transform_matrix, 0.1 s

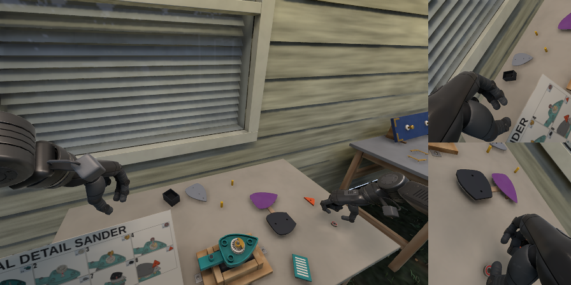R 536 -473 63, 0 1 -100, 60 80 0, 19, tips 17 23 106, 17 71 108, 6 44 74, -9 40 66, -22 39 59. L 372 221 324, 0 0 -100, -98 18 0, 19, tips 15 -30 124, 24 -63 125, 7 -64 125, -10 -41 66, -21 -39 60. Base. Camera 104 -2 614, 89 -1 -46, -1 -100 0
right matrix: -0.802 0.598 -0.003 0.536 0.597 0.802 0.007 -0.473 0.006 0.004 -1.000 0.063; gripper: 0.019; thumb: 0.017 0.023 0.106; index: 0.017 0.071 0.108; middle: 0.006 0.044 0.074; ring: -0.009 0.040 0.066; little: -0.022 0.039 0.059
left matrix: -0.177 -0.984 0.003 0.372 -0.984 0.177 0.003 0.221 -0.003 -0.003 -1.000 0.324; gripper: 0.019; thumb: 0.015 -0.030 0.124; index: 0.024 -0.063 0.125; middle: 0.007 -0.064 0.125; ring: -0.010 -0.041 0.066; little: -0.021 -0.039 0.060
base: 0.000 0.000 0.000

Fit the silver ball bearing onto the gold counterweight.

right matrix: -0.693 0.721 -0.003 0.543 0.721 0.693 -0.001 -0.491 0.001 -0.003 -1.000 0.037; thumb: 0.017 0.023 0.107; index: 0.017 0.070 0.108; middle: 0.006 0.043 0.074; little: -0.022 0.039 0.060
left matrix: -0.177 -0.984 0.004 0.372 -0.984 0.177 0.003 0.221 -0.003 -0.003 -1.000 0.324; thumb: 0.015 -0.029 0.124; index: 0.024 -0.064 0.126; little: -0.021 -0.039 0.059
